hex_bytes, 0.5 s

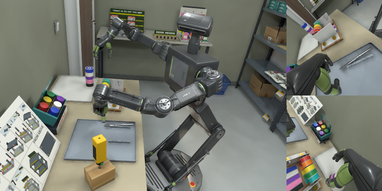R -205 529 1357, 1 100 -1, -89 1 -46, 64, tips 15 7 125, 23 86 126, 7 86 125, -10 41 65, -22 39 59. L -145 741 988, 2 99 -16, 16 -16 -97, 29, tips 17 -17 108, 16 -77 109, 6 -43 74, -10 -40 66, -21 -39 59. Base. Camera 1652, 5 50 86, 100 -9 0

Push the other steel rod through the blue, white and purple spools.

80080080080080080054C8008008008008008008008008008008008008008008007A87439199CB8117CBD228027D17FE805879800800800800800800800800800800800800800
